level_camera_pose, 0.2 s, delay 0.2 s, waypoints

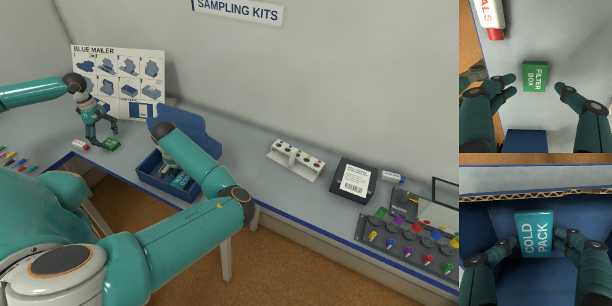R -172 702 554, 6 99 13, -89 0 45, 59, tips 0 -39 145, 12 37 147, -12 37 146. L -491 678 737, 13 99 -6, 46 -1 89, 62, tips 0 40 146, 12 -39 147, -12 -39 146. Base. Camera 724, -1 72 69, 100 1 0
R457675389506599513411500545059t500500500i500500500m500500500 L377670434513599494546499589062t500500500i500500500m500500500 B500500500

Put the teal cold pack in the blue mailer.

R457670388506599513411499545060m500501500 L377669434514599494545499589062 B501500500
